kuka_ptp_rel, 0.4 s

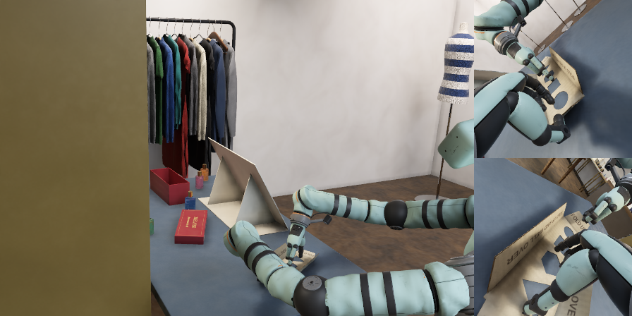R joints 80 27 -38 55 116 -98 -32, 628 -43 9, 1 -1 -100, -8 100 -1, 61, tips 13 -11 102, 13 87 104, 5 37 63. L joints 78 44 -48 62 135 -87 -40, 628 122 30, 0 -15 -99, 0 99 -15, 11, tips 15 -22 90, 15 -55 92, 5 -36 62. Torso joints 141. Base. Camera 39 1166 707, 54 -80 -27, -82 -57 3

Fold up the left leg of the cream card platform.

R: PTP_REL {A1 0.00, A2 0.04, A3 -0.03, A4 0.22, A5 -0.03, A6 0.00, A7 0.19}
R: GRIP(45.6)
L: PTP_REL {A1 -2.44, A2 -2.79, A3 3.47, A4 -0.97, A5 1.69, A6 3.06, A7 -3.84}
L: GRIP(2.8)
L: SET_thumb({thumb_x 0.3, thumb_y -2.0, thumb_z -2.3})
